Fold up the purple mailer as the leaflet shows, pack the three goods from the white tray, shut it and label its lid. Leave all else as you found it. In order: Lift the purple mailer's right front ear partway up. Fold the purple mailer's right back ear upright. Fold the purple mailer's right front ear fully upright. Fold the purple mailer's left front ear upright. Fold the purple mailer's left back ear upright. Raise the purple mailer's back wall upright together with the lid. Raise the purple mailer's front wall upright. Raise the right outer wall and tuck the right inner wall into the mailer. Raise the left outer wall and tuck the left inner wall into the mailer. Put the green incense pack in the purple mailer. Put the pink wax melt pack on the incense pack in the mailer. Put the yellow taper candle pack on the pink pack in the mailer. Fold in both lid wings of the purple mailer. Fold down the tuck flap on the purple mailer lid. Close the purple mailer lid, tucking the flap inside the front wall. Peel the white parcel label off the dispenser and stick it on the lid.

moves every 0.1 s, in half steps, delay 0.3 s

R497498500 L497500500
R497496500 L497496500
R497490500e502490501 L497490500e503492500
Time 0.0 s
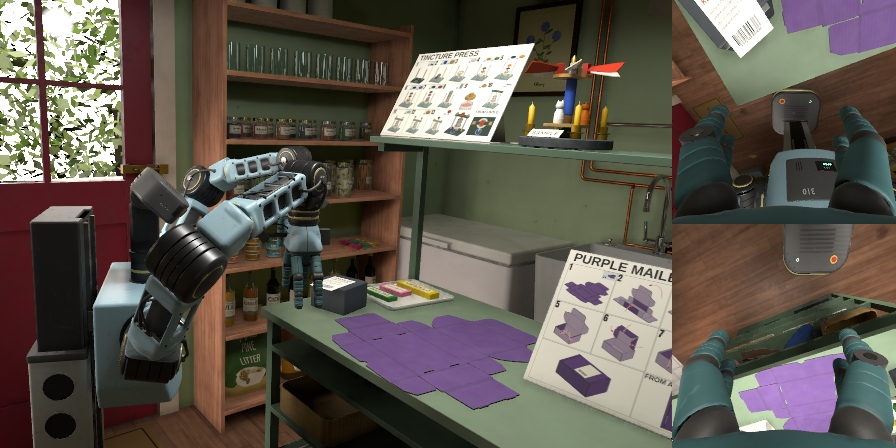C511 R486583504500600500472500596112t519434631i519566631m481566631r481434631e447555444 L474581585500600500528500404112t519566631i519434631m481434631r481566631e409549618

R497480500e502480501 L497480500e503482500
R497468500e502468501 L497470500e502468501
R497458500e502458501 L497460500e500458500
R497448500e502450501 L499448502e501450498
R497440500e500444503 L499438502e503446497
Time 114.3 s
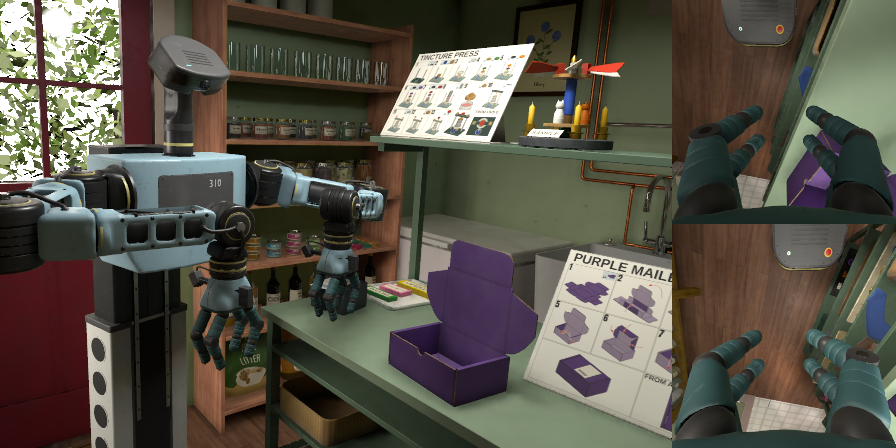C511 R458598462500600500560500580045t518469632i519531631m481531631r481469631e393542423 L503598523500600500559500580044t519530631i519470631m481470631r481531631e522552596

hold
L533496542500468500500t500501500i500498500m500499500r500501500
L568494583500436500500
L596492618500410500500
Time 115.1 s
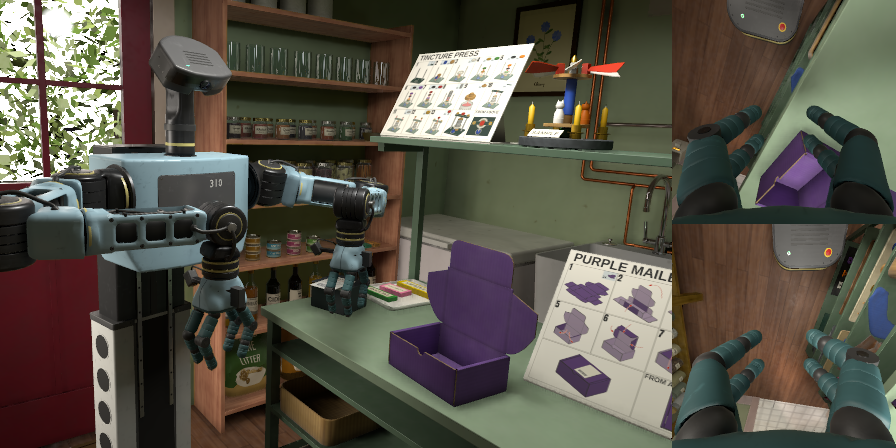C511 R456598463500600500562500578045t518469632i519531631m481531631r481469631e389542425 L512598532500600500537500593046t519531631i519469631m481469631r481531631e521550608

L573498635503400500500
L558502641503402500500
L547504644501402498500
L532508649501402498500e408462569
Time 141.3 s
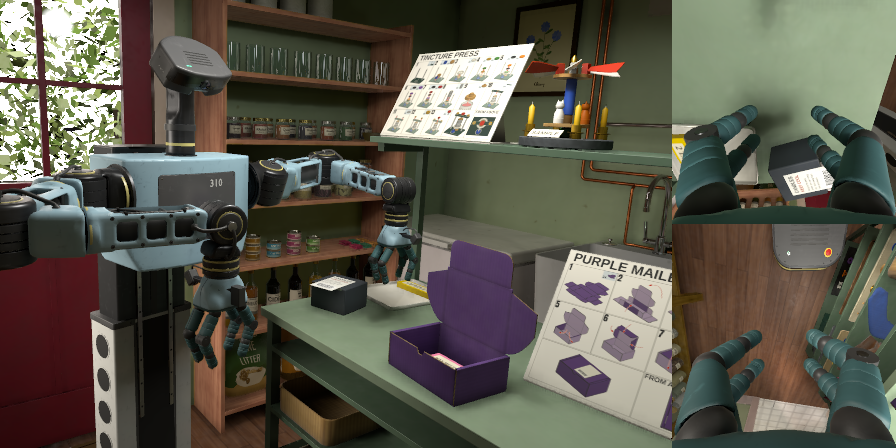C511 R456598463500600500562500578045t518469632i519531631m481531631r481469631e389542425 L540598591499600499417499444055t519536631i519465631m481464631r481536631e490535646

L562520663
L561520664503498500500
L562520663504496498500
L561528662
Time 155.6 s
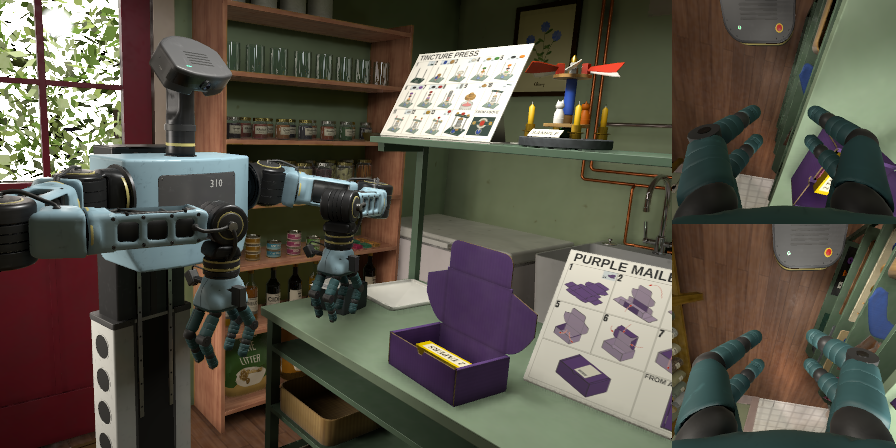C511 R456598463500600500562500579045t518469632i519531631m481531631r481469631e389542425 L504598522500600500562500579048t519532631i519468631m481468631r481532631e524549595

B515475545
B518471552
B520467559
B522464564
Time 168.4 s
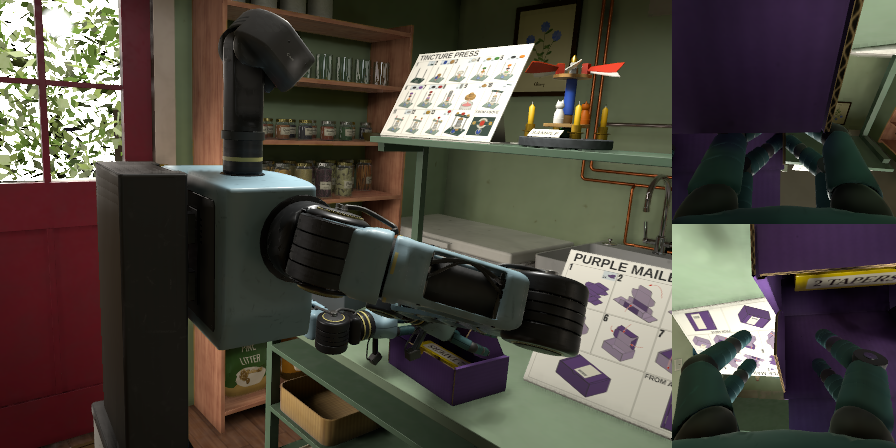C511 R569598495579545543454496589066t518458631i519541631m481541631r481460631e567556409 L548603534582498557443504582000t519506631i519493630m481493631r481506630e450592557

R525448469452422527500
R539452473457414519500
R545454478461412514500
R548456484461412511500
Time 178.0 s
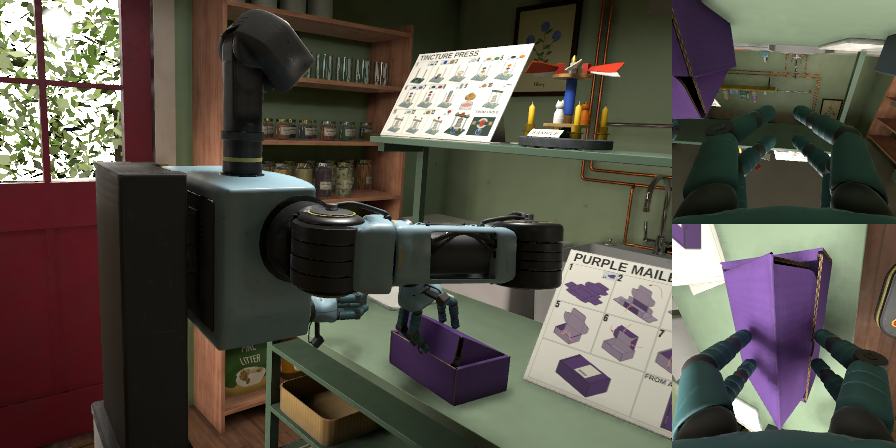C511 R553603509539589523423545455068t519457631i519541631m481542631r481458631e567543429 L516600547582498557443504582017t519517631i519483631m481483631r481517631e423577570

R491536492
R494536495499500502500t500503500r500503500
R497534497r500503501
R501530498t499503501r500503501
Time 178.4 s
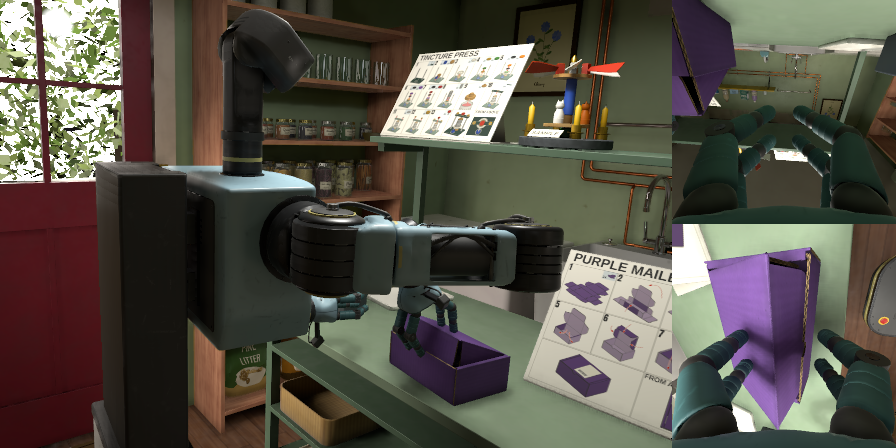C511 R551606508534592521421540454071t519456631i519543631m481543631r481456631e567544429 L516600547582498557443504582017t519517631i519483631m481483631r481517631e423577570

R501526498
R501518498
hold
R500496500499500502500
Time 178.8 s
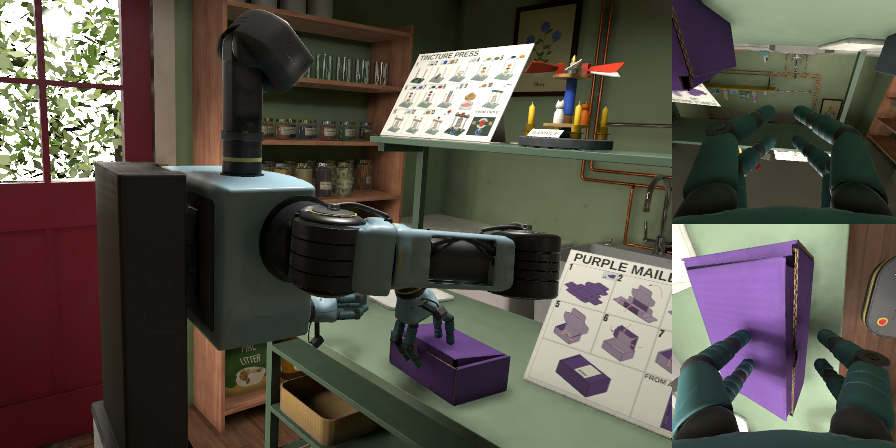C511 R551612507534592520421539453068t519458631i519543631m481543631r481458631e566547429 L516600547582498557443504582017t519517631i519483631m481483631r481517631e423577570

R500478500498500506500
R500472500496500507500t500499500r500499500
R500476497
hold
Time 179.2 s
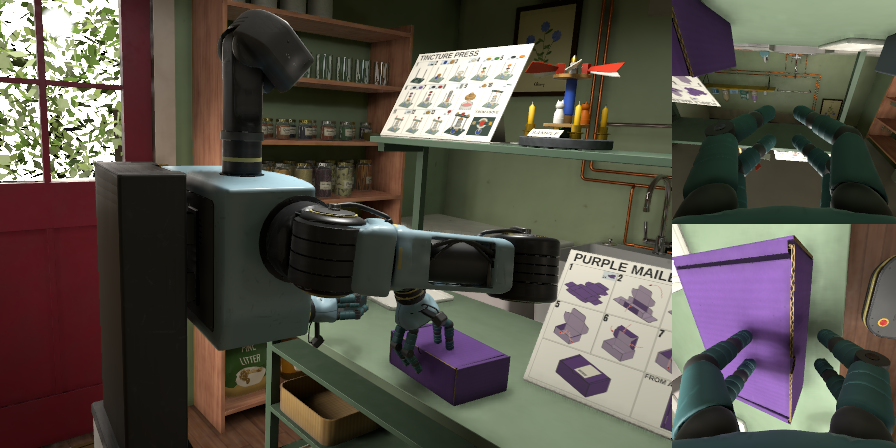C511 R551613507534592520421539453067t518459632i519543631m481543631r481459631e566548430 L516600547582498557443504582017t519517631i519483631m481483631r481517631e423577570

hold
hold
hold
hold
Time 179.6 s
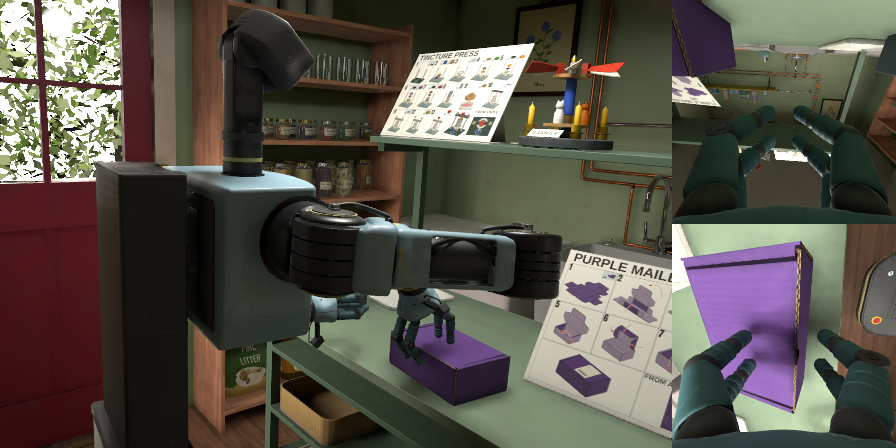C511 R551610508531593518419536453068t518458632i519543631m481543631r481459631e566546429 L516600547582498557443504582017t519517631i519483631m481483631r481517631e423577570

hold
R500500497
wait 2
R505468488497500503500t501511499i500488500m500487500r500511499e504480490 L479504524479494482500t500501500i500499500m500499500r500501500
R517438478496500507500i500487500e508462473 L461510551456486465500
R546434466493500515500t500511500i500488500m500488500r500512500e511464454 L445514572440482453500
R574454458487500521500t500512500i500488500m500488500r500512500 L440514578436480449500i500499500
R596476454485498527500t500512500i500488500m500488500r500512500 L440514578434478448500
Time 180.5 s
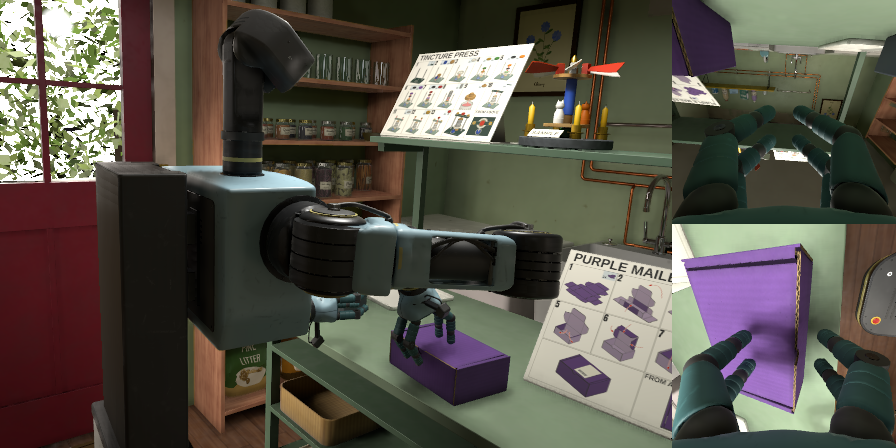C511 R551609507530594518419535453065t518460631i519541631m481542631r481460631e567546429 L516601548582498557443507582017t519517631i519483631m481483631r481517631e423577570

R607486453484498528500t500512500i500488500m500488500r500512500 L440514578434478448500
R609490454484500528500t500512500i500488500m500488500r500512500 L440514578435478446500
R606492454483500525500t500505500i500489500m500489500r500510500 L440514578435478446500
R589492461486500522500t500505500i500495500m500495500r500505500 L440514578435478446500
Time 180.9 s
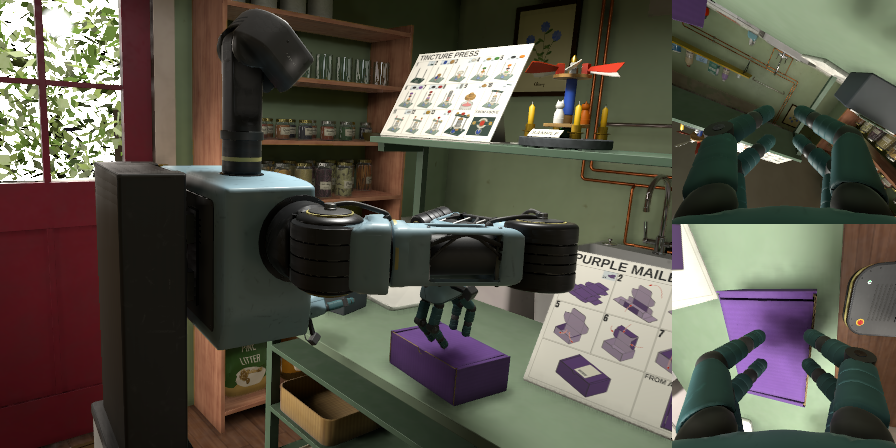C511 R561600501520597512416524451035t519475631i519526631m481527631r481474631e568541420 L506603561575499567443550565019t519518631i519482631m481482631r481518631e415570571

R569494470490500518500t500503500i500496500m500495500r500504500 L439514579435478446500
R540496482t500506498i500493497m500494497r500507497 L442514582434478448500
R519498490497500503500t500501500i500499500m500499500r500501500 L446514583436478449500
R504498495t500505498i500491497m500492497r500508497 L466516576449482461500
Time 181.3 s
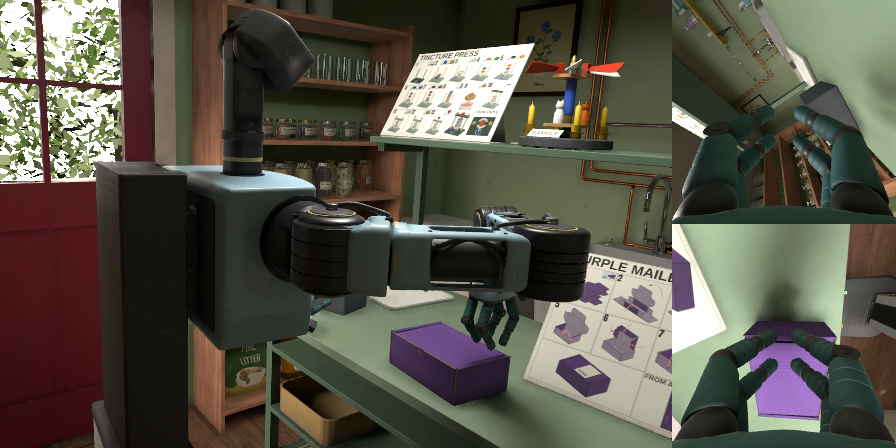C511 R579599493504600503414505449013t519485631i519514631m481514631r481486631e569542415 L496606575566504575458585532020t519518631i519482631m481482631r481518631e409562572

Rt500498501i500502501m500502501r500498501 L486518565465488473500
Rt500503499i500496499m500496499r500504499 L501512541
Rt500498501i500504502m500503502r500497502 L504506520
hold
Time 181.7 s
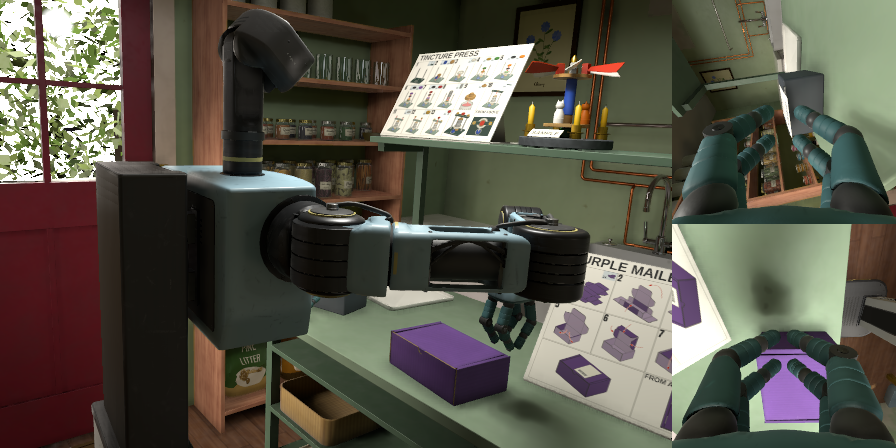C511 R584599491499600500414500449006t519489630i519511630m481511630r481489630e568542416 L488609587560514579481598498020t519518631i519482631m481482631r481518631e404550572

hold
hold
Rr500499500
L500500500
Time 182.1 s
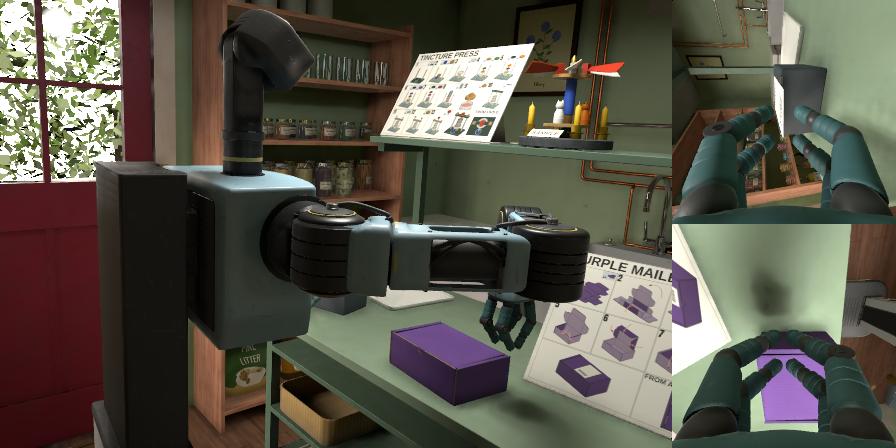C511 R584599491500600500414500449005t519489631i519510631m481510630r481490630e568542416 L488611595558517579490599486020t519518631i519482631m481482631r481518631e404549572

L505502507
L511504518500502500500
L516504524
L518502529
L519500527498502499500
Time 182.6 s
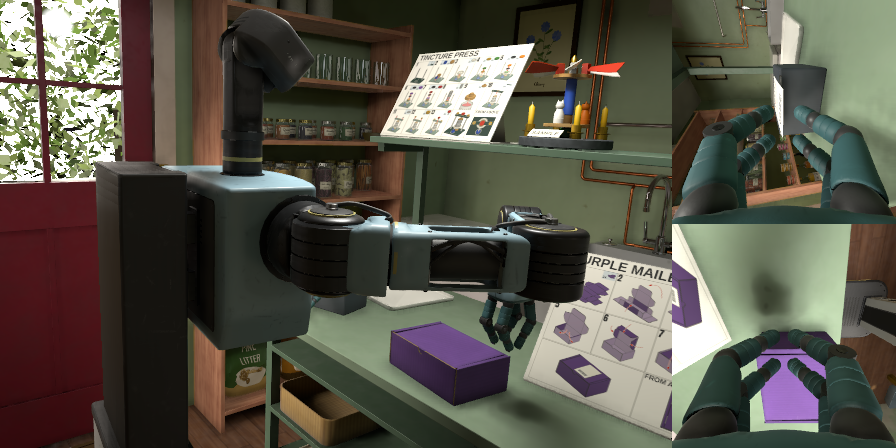C511 R584599491500600500414500449007t519489631i519512631m481511631r481488631e568542416 L488611595558517579490599486020t519518631i519482631m481482631r481518631e404550572

L517500526
L516500522
L512498516
hold
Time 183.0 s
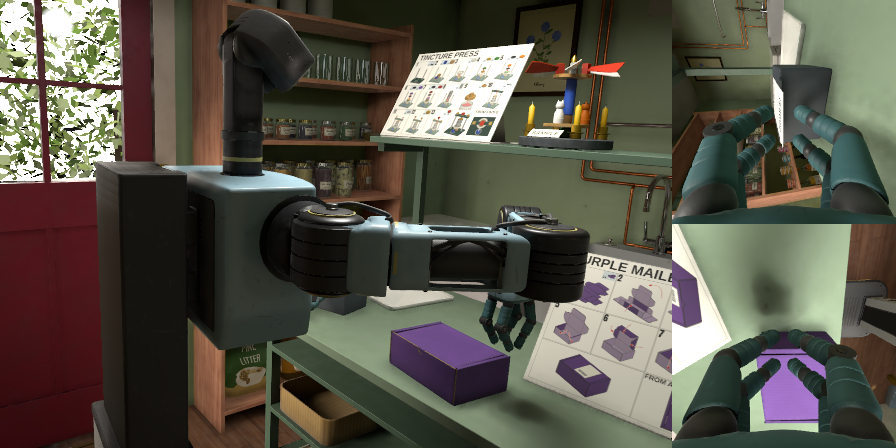C511 R584599491500600500414500449007t519489631i519512631m481511631r481488631e568542416 L491612599559517579490599486020t519518631i519482631m481482631r481518631e405550572

L503498503
hold
hold
hold
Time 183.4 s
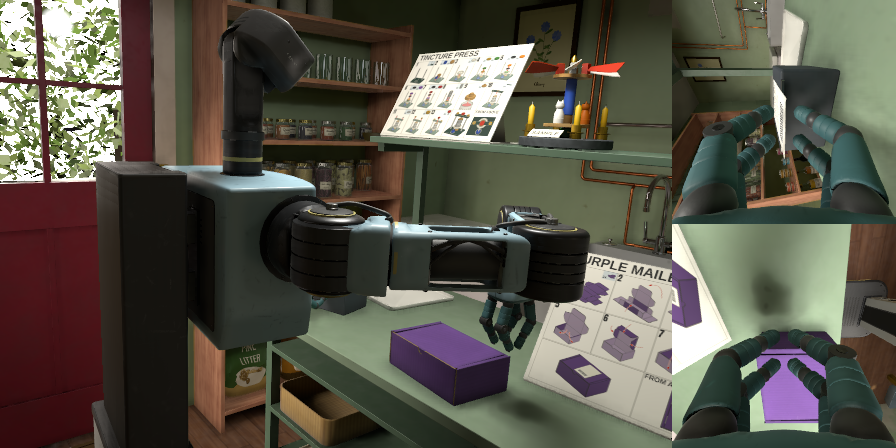C511 R584599491500600500414500449007t519489631i519512631m481511631r481488631e569542416 L494612603560517578490598486020t519518631i519482631m481482631r481518631e405551573

Lt500496500i500505500m500505500r500494500
hold
Lt500496500i500505500m500505500
Lt500496500i500505500m500505500r500494500
Lt500496500i500505500m500505500r500494500
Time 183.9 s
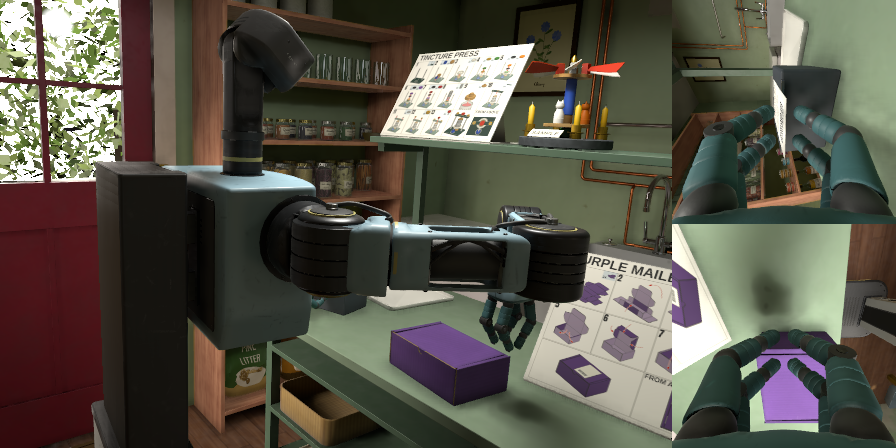C511 R584599491500600500414500449007t519489631i519512631m481511631r481488631e569542416 L494612603560518578490598486016t519516631i519484631m481484631r481516631e405551573

Lt500496500i500505500m500505500r500494500
Lt500496500i500505500m500505500r500494500
Lt500496500i500505500m500505500r500495500
Lt500496500i500505500
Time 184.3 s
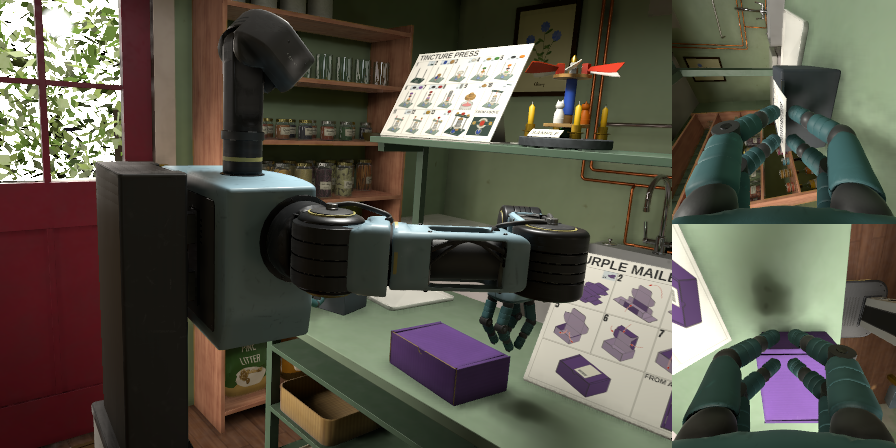C511 R584599491500600500414500449007t519489631i519512631m481511631r481488631e568542416 L494612603560518578490598486006t519511631i519489631m481490631r481510631e405551573

Lt500496500i500500499m500500499r500498499
Lt500499499i500505498m500505498r500494497
Lt500497498i500508496m500508496r500491496
Lm500509496
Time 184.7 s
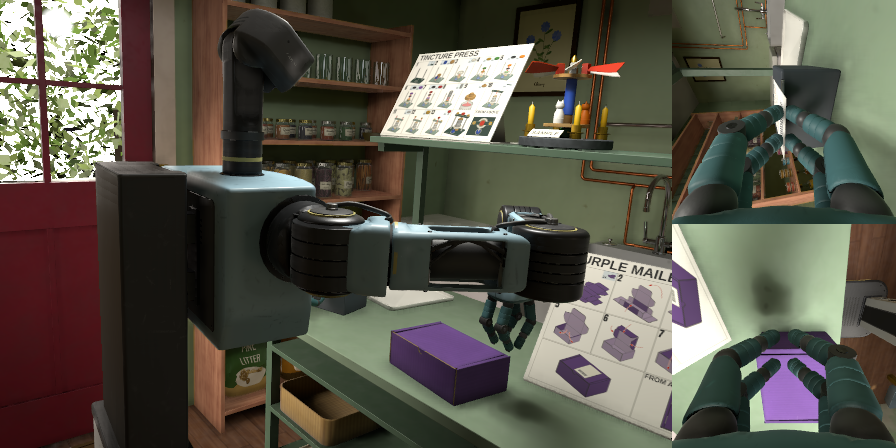C511 R584599491500600500414500449007t519489631i519512631m481511631r481488631e568542416 L493612603560517578490598486000t519508631i519493632m481492632r481507632e405551573

Li500507497r500493497
Lm500508497
hold
L500494497m500507497
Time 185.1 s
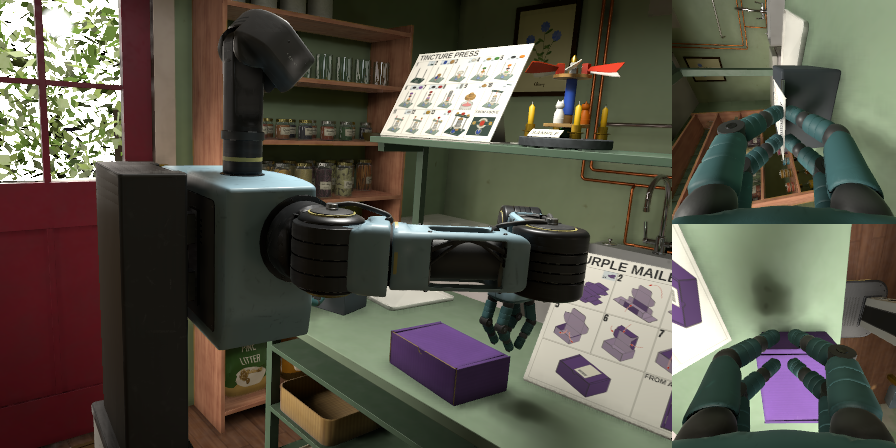C511 R584599491500600500414500449007t519489631i519512631m481511631r481488631e568542416 L494612603560517578490598486000t519507630i519493631m481493631r481506632e405551573

L502476501497500503500
L505456507495500506500
L508440509493500508500
L509434511493500505500
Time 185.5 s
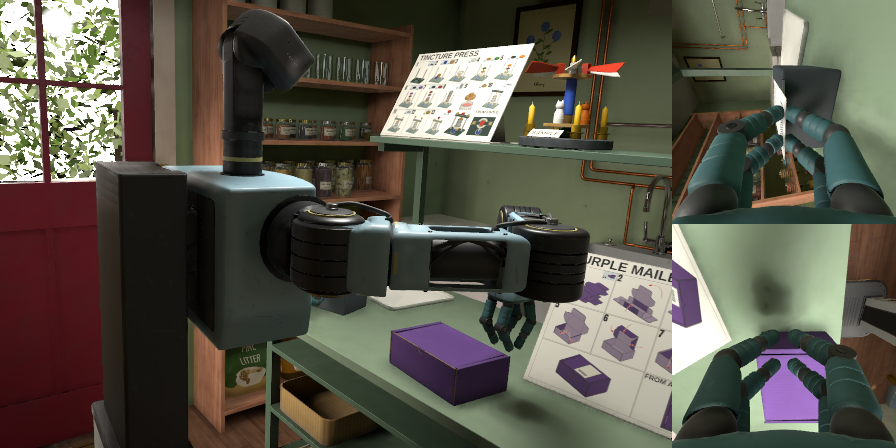C511 R584599491500600500414500449007t519489631i519512631m481511631r481488631e568542416 L494612603560518578490598486000t519507630i519493631m481493631r481506632e405551573

L511432512493500505500r500493497
L513436503
L530454465508506494500
L550478421523512483500
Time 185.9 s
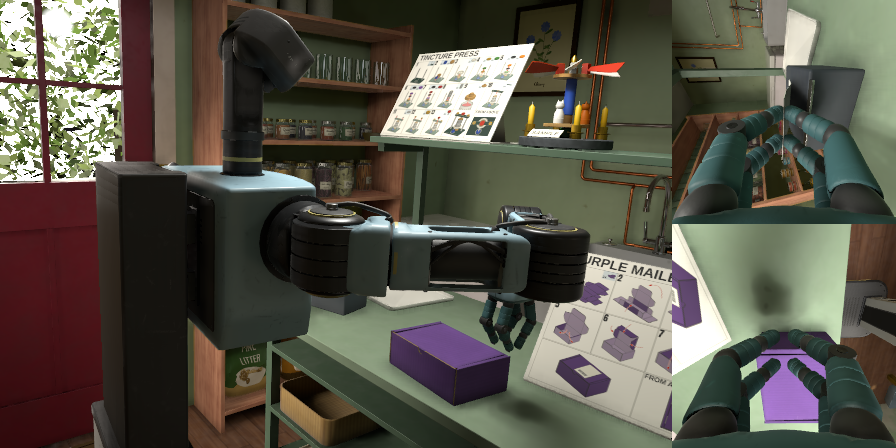C511 R584599491500600500414500449007t519489631i519512631m481511631r481488631e568542416 L495604605559522578486597482000t519507630i519494631m481493631r481506631e403544572

L566494391528510477500
L572500377526506480500e570624514
L575500374516500488500e581628504
L576498373e590622494
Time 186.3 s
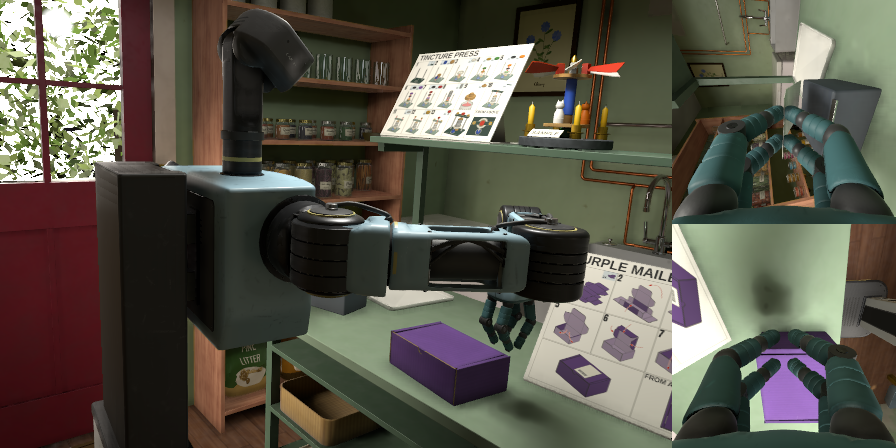C511 R584599491500600500414500449007t519489631i519512631m481511631r481488631e568542416 L501596599563516576490599488000t519507630i519494631m481493631r481506631e403543572

L575496371500500503500e594614484
L573496373495504506500e593600475
L573496373491512511500e592584471
L574496376488518511500e589568468
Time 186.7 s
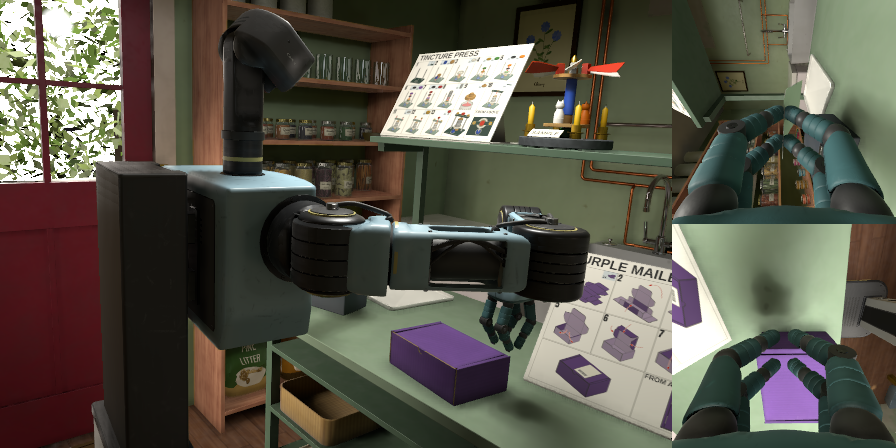C511 R584599491500600500414500449007t519489631i519512631m481511631r481488631e568542416 L514596578564505577496600497000t519507630i519494631m481493631r481506631e415564573

L572498377485526514500e581554467
L572496377484530512500e577542469
L572496377486530509500e580540463
L572498377489528506500e585538454
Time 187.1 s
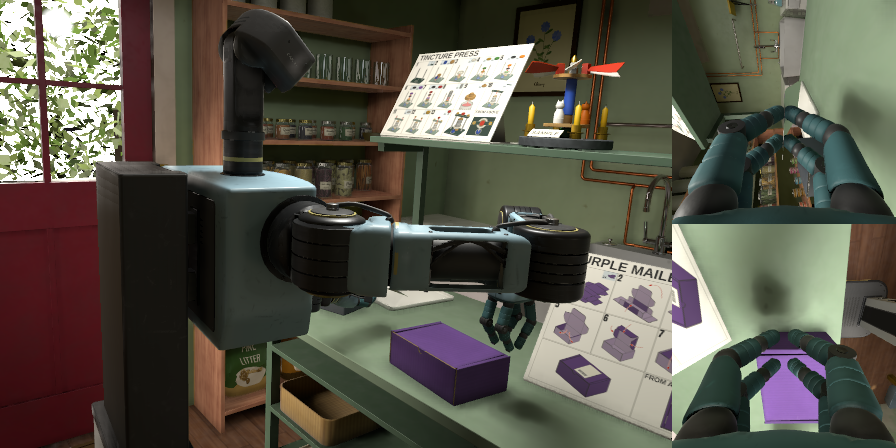C511 R584599491500600500414500449007t519489631i519512631m481511631r481488631e569542416 L526595557568513573490599492000t519507630i519494631m481493631r481506631e431580569

L572498377495522503500e590540443
L572500377499520502500e592536434
L572498377501516498500e593530427
L570498380501516498500e587522424
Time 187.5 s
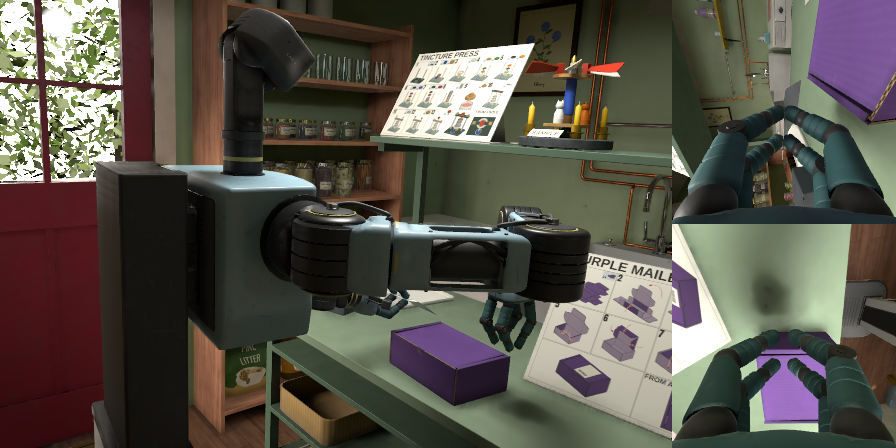C511 R584599491500600500414500449007t519489631i519512631m481511631r481488631e568542416 L539595536577522560483598486000t519507630i519494631m481493631r481506631e445588562

L560498398501514498500e572512433
L545500420e553506448
L527500454498508499500
L511502478
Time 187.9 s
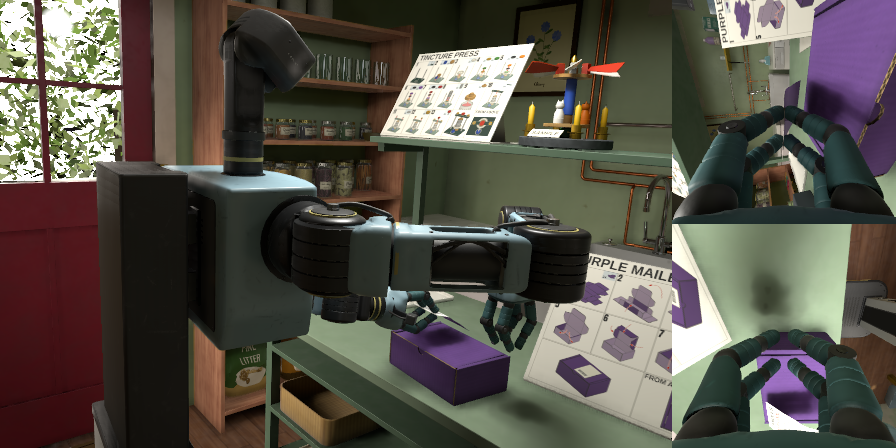C511 R584599491500600500414500449007t519489631i519512631m481511631r481488631e568542416 L552595515582521553482598489000t519507630i519494631m481493631r481506631e461593550

L501500496
hold
L497500503500500500500
hold
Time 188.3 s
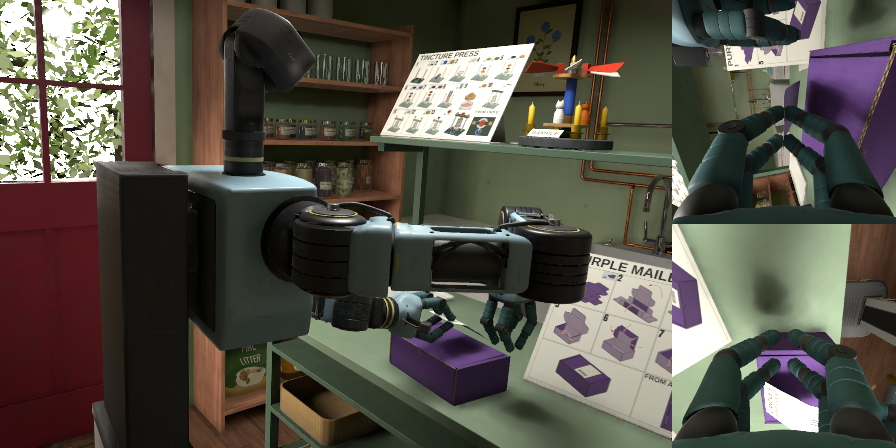C511 R584599491500600500414500449007t519489631i519512631m481511631r481488631e568542416 L557595507584521549482598489000t519507630i519494631m481493631r481506631e468594543

R493500515 L497508500500498503500
R481500540 L496520499499498504500
R472500563 L496528499494498510500
R467500577498500499500e490496576 L496530499491498516500
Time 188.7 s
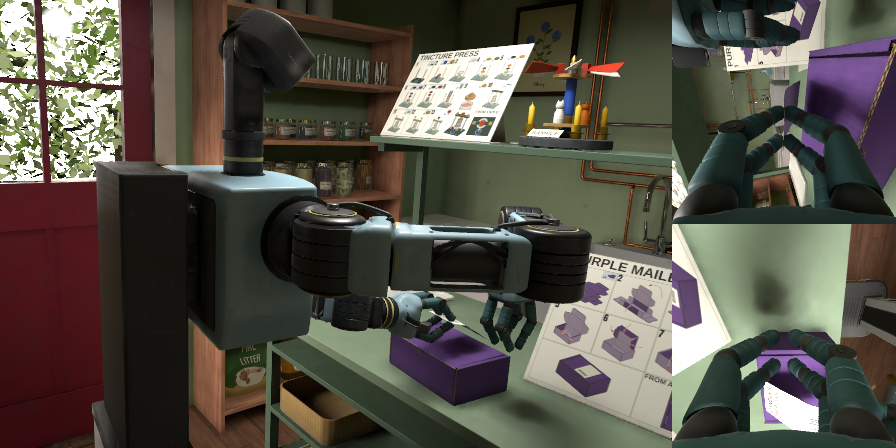C511 R584599491500600500414500449007t519489631i519512631m481511631r481488631e568542416 L557595507584521549482598489000t519507630i519494631m481493631r481506631e468594543

R464502580 L496526499485500524500
R466504579 L494524498482500530500
R464510575 L493522496480500533500
R462522571 L493518496480500535500
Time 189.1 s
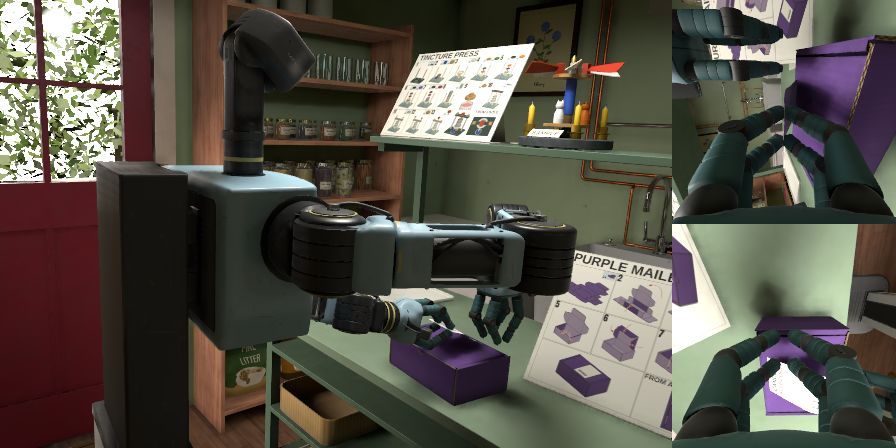C511 R580599501500600500414499449007t519489631i519512631m481512631r481488631e568542424 L556600507582529550475596486000t519507630i519494631m481493631r481506631e467595542

R468534555 L494514498482500530500
R480542533
R491544513
R496536502
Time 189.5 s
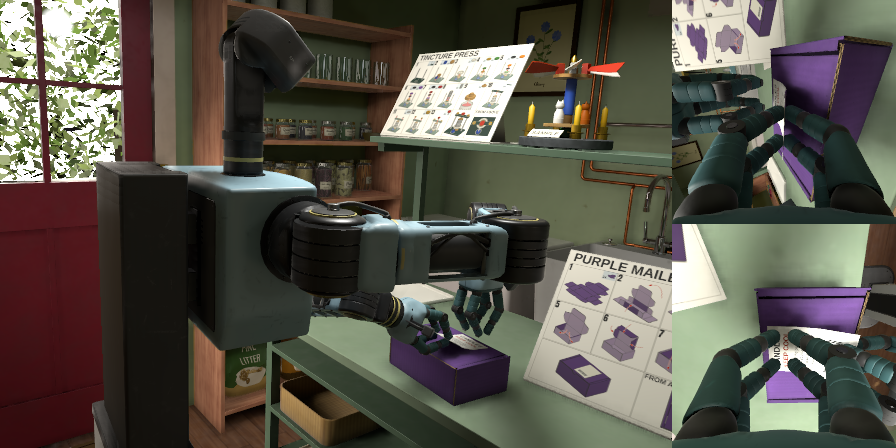C511 R575601514500600499414499449007t519489631i519512631m481512631r481488631e564543437 L555604506575549545458587475000t519507630i519494631m481493631r481506631e468596539

R498526499
hold
hold
hold
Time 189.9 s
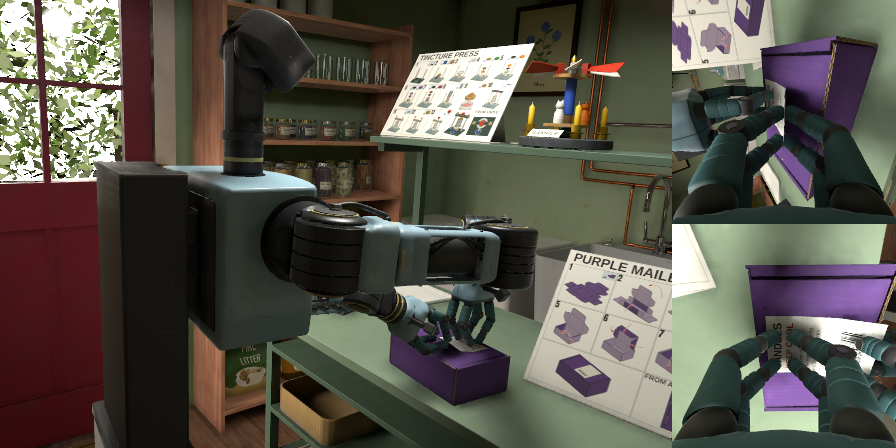C511 R573608517500600500414500449007t519489631i519512631m481512631r481488631e562546442 L555605506572554543453584472000t519507630i519494631m481493631r481506631e468596538

Rm500501500r500499501
Rt500499501
hold
L499498502i500505498m500507497
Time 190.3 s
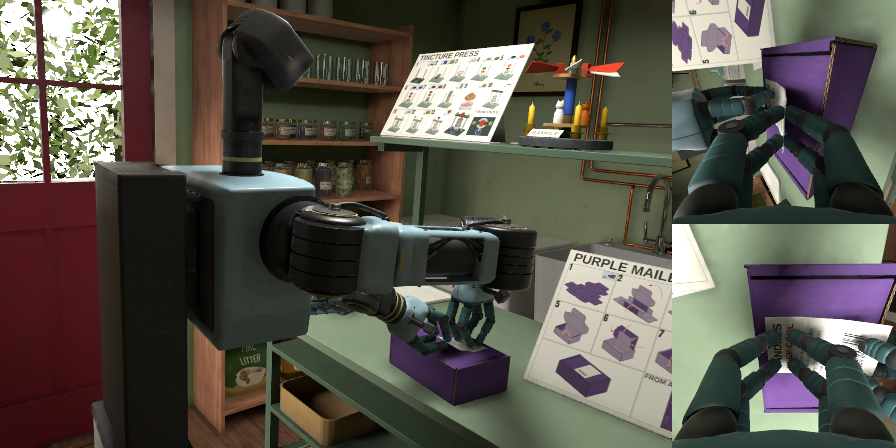C511 R573609517500600500414500449007t519489631i519512631m481512631r481489631e562547442 L555605506572554543453584472000t519507630i519494631m481493631r481506631e468596538

Rt500498501r500498501
hold
L499500502
Rr500497501
Rt500497501
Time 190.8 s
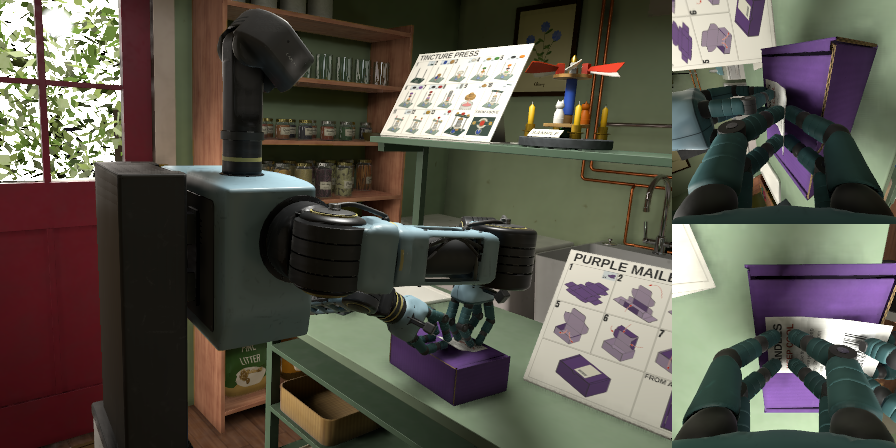C511 R573609517500600500414500449007t519489631i519512631m481512631r481489631e562547442 L555605506572554543453584472000t519507630i519494631m481493631r481506631e468596539

Lt500498500i500504499m500505498r500494498
Lt500499500i500501500m500502499r500498499
Rr500497502 Lt500501500i500499500m500499500r500501500
Rt500497501 Lt500504500i500497500m500497500r500503500
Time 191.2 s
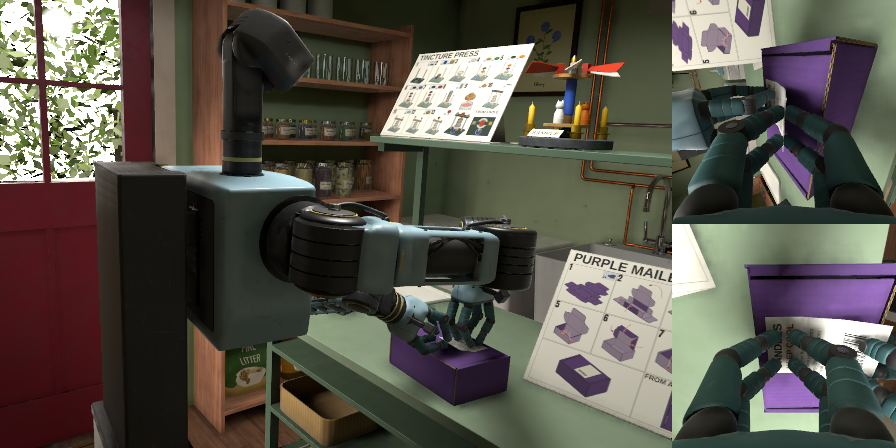C511 R573609517500600500414500449007t519489631i519512631m481512631r481489631e562547442 L555605506572554543453584472000t519507630i519494631m481493631r481506631e468596539

Ri500500499 Lt500506500i500495500m500495500r500505500
Lt500514500i500488500m500488500r500515499
Rr500496502 Lt500515500r500516499
Ri500500501 Lt500514500m500492500r500515498
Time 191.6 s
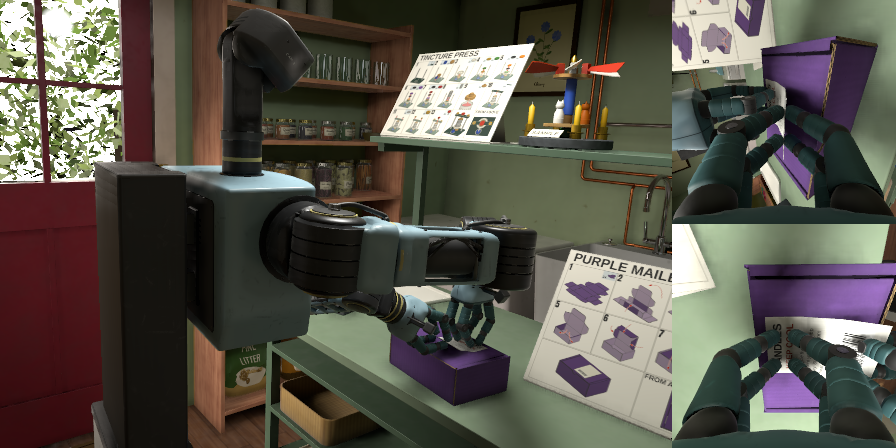C511 R573609517500600500414500449007t519489631i519512631m481512631r481489631e562547442 L555605506572554543453584472000t519508630i519493631m481492631r481507632e468596539

Rt500496501i500500501 Lt500509500r500510498
Rr500495502 Lt500504500i500502499m500502499r500502498
Lt500495500i500511497m500511497r500488498
Rt500496502r500494502 Lt500486497i500523491m500523491r500474492
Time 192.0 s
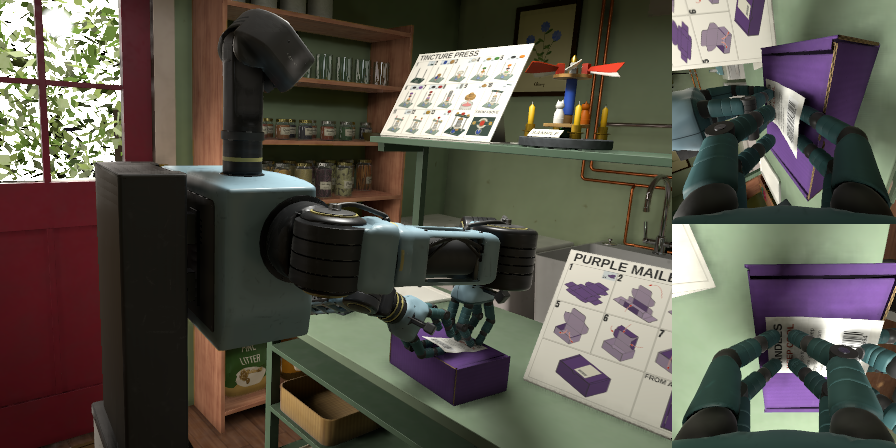C511 R573609517500600500414500449007t519489631i519512630m481512631r481489631e562547442 L555605507572554543453584472022t519521630i519483631m481483631r481520631e468596539

Lt500477491i500533482m500533482r500464483
Ri500501500r500494502 Li500525485m500525485r500472486
Lt500491497i500511495m500513494r500485494
Lt500497500i500504499m500506498r500492498
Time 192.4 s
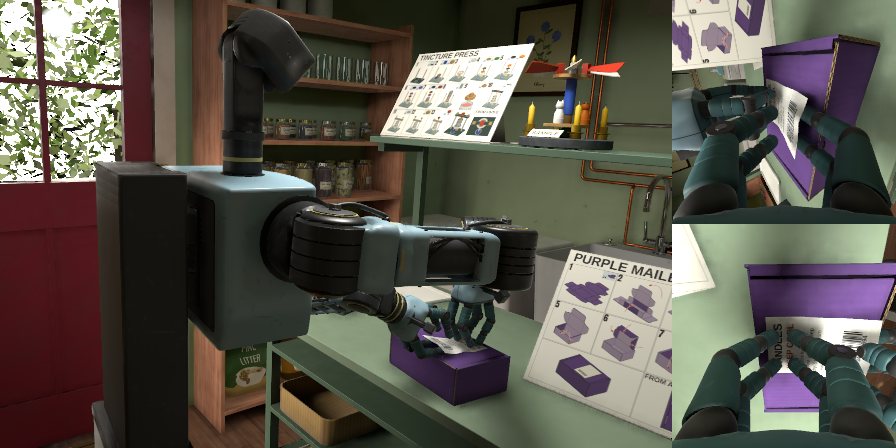C511 R573609517500600500414500449008t519488631i519512631m481512631r481489631e562547441 L555605507572554543453584472020t519522630i519486630m481486630r481520630e468596539

Rr500493502 Lt500500502i500500502m500502501r500496500
Lt500503502i500498502m500500501r500499501
Rt500497501 Lt500504502i500496502m500498501r500502501
L497498497t500504501i500495502m500497501r500503501
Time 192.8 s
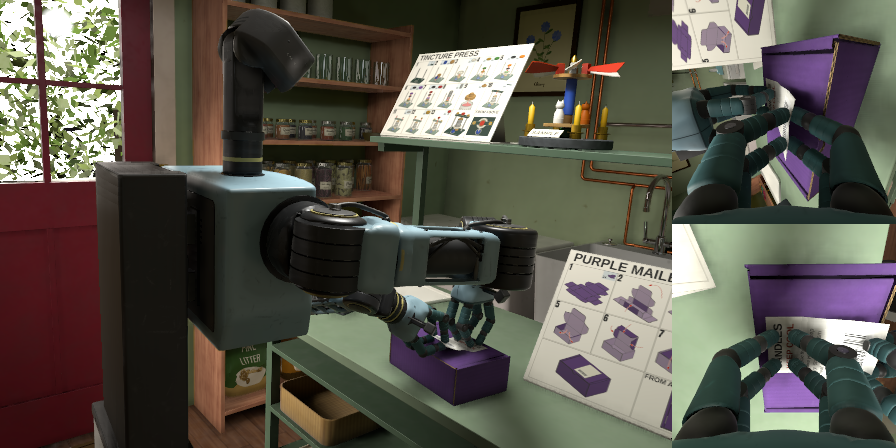C511 R573609517501600500414500449008t519488631i519512631m481512631r481489631e562547442 L555605507572554544453584472000t519511628i519499626m481497626r481509628e468596539

L495498496t500504501i500494502m500496501r500504501
L491498495i500494502m500495502e503496503
L487498491t500502501m500495502r500503501
L481496489t500502500i500496501
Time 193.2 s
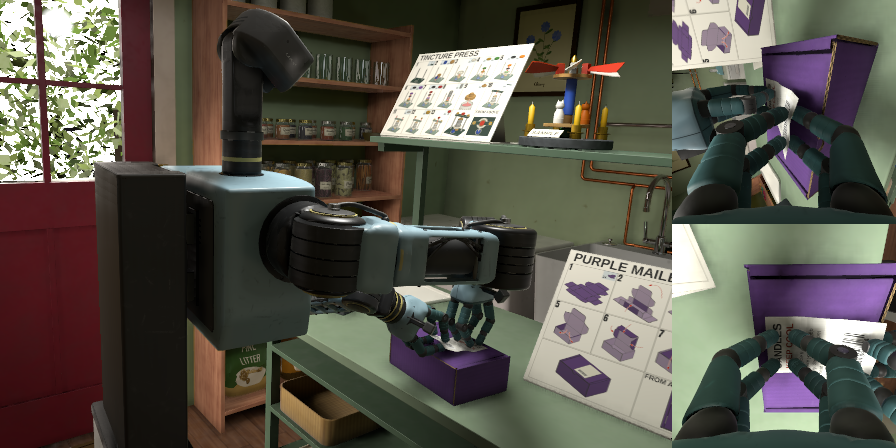C511 R573608517501600500414500449009t519487631i519512631m481512631r481488631e562547442 L555605507572554543453584472002t519514630i519496628m481495628r481511630e468596539

Rt500497502 L475494483m500497501
L470494482i500498501
Ri500499500m500499500 L469494481
Rr500495502 L470494479m500498500r500500499
